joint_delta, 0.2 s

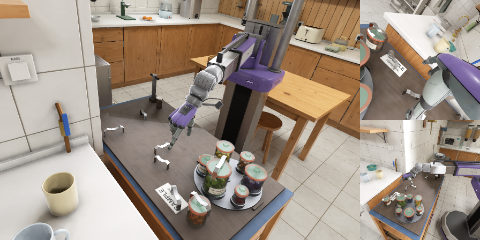R joints -12 88 182 -11 -49 17, 820 149 165, 5 0 -100, 100 -1 5, 71, tips 8 -12 120, 22 115 114, 7 33 70, -8 29 64, -17 31 56. Torso joints 702. Base. Camera 1367 521 674, -69 -49 -54, -63 77 11

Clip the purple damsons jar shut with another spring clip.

R544492500509502482501t500500500i499500500m500500500r500500498l501500501 B500500500
